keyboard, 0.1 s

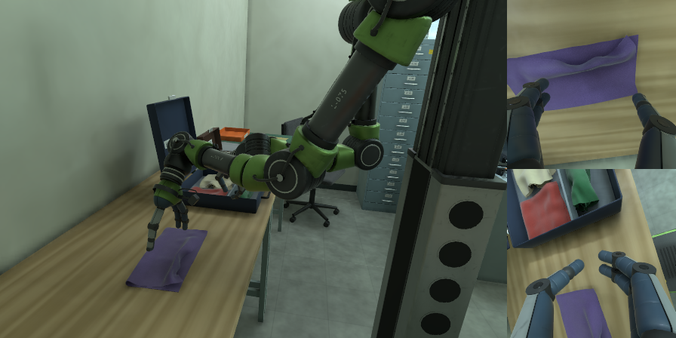R -60 409 1000, -9 90 44, 90 26 -36, 20, tips 0 -19 145, 12 18 146, -12 18 147. L -214 444 761, -5 100 -5, -36 -6 -93, 122, tips 0 71 146, 12 -69 147, -12 -69 147. Base. Camera 1356, 1 31 95, 100 -5 0

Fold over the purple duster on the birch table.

L> f2 w3 q1 x1
